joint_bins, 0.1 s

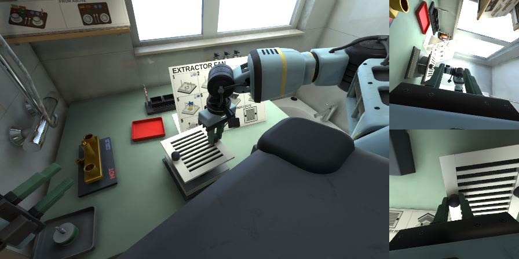R joints 121 71 -121 118 -90 77 48, 375 -368 124, 0 0 -100, 5 100 0, 26. L joints 63 54 -74 124 -103 -1 -103, 423 41 231, 40 -92 1, 0 1 100, 45. Torso joints 507. Base. Head -39 43. Camera 92 -52 557, 57 -46 -69, -63 -78 0

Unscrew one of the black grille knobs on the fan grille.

126 129 131 129 126 129 88 0 128 128 128 128 128 128 128 104 128 128 128 128 128 128
